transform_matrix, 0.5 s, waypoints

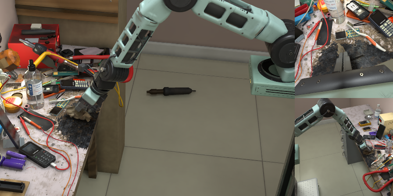R 878 -74 805, 57 -11 -82, -19 -98 0, 2. Camera 527 1254 1860, 7 -80 -59, -99 -12 4
matrix: 0.803 -0.188 0.566 0.878 -0.155 -0.982 -0.106 -0.074 0.576 -0.003 -0.818 0.805; gripper: 0.002

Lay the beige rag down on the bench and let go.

matrix: 0.797 -0.226 0.559 0.874 -0.188 -0.974 -0.126 -0.119 0.574 -0.004 -0.819 0.826; gripper: 0.000
